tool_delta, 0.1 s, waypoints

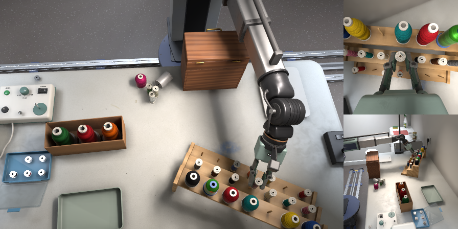R 270 851 181, -17 78 -61, -96 0 27, 21. Camera 1003, 3 91 42, 100 -3 0

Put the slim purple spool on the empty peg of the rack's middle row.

R494501508500500500492
